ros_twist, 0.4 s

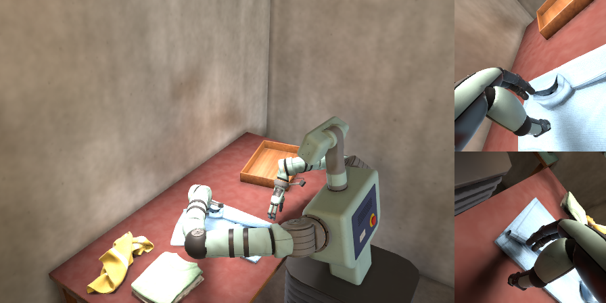R 345 -98 62, 0 0 -100, 0 100 0, 50, tips 13 8 105, 18 71 105, 3 71 105. L 576 75 100, 9 -14 -99, -53 83 -16, 46, tips 13 -12 104, 18 -69 105, 3 -70 105. Base. Camera -288 1127 1151, 51 -70 -50, -82 -58 -2

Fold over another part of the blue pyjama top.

right_twist: {linear: {x: 0.000, y: 0.000, z: 0.000}, angular: {x: 0.00, y: 0.00, z: 0.00}}
right_gripper: {position: 0.050}
right_thumb: {thumb_x: 0.000, thumb_y: 0.000, thumb_z: 0.000}
right_index: {index_x: 0.000, index_y: 0.000, index_z: 0.000}
right_middle: {middle_x: 0.000, middle_y: 0.000, middle_z: 0.000}
left_twist: {linear: {x: 0.056, y: -0.090, z: -0.027}, angular: {x: 0.13, y: 0.06, z: -0.21}}
left_gripper: {position: 0.045}
left_thumb: {thumb_x: -0.001, thumb_y: 0.018, thumb_z: 0.001}
left_index: {index_x: 0.000, index_y: -0.004, index_z: 0.004}
left_middle: {middle_x: 0.000, middle_y: 0.000, middle_z: 0.000}
cmd_vel: {linear: {x: 0.000, y: 0.000}, angular: {z: 0.000}}
